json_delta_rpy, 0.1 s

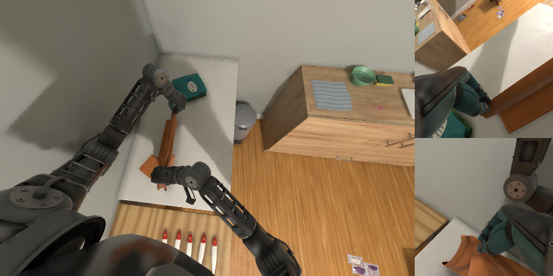R 179 235 156, -12 31 -94, -36 87 34, 1, tips 14 37 125, 20 52 126, 4 53 126, -13 50 122. L 488 360 158, -14 31 -94, -36 87 34, 0, tips 13 -40 125, 22 -51 126, 2 -51 126, -12 -47 122. Base. Camera 209 27 835, 32 17 -93, 47 -88 0

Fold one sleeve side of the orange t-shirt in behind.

{"right": {"position": {"x": 1.7, "y": -4.9, "z": -3.0}, "grip": 0.00}, "left": {"position": {"x": 1.2, "y": -4.5, "z": -2.9}, "rotation": {"roll": 0.6, "pitch": 0.3, "yaw": 0.0}}}
